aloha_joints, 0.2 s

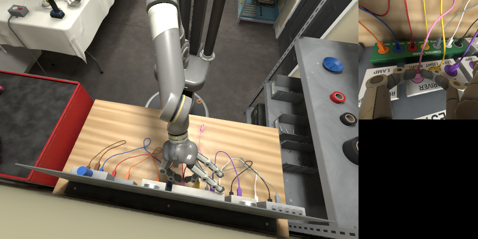R joints 17 15 40 107 -15 31 -80, 659 222 1019, 50 28 -82, -17 96 22, 8, tips 0 -17 158, 30 125 155, 0 14 161, -30 126 155. Torso joints 645. Base. Camera 760 216 1666, -45 -11 -89, -30 95 3
[0.300, 0.260, 0.694, 1.870, -0.270, 0.534, -1.392, 0.05, 0.000, -0.017, 0.158, 0.030, 0.125, 0.155, 0.000, 0.014, 0.161, -0.030, 0.126, 0.155, 0.645, 0.000, 0.000, 0.000]

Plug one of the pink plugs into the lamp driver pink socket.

[0.302, 0.259, 0.695, 1.873, -0.268, 0.534, -1.393, 0.08, 0.000, -0.021, 0.157, 0.030, 0.126, 0.155, 0.000, 0.016, 0.160, -0.030, 0.129, 0.153, 0.645, 0.000, 0.000, 0.000]
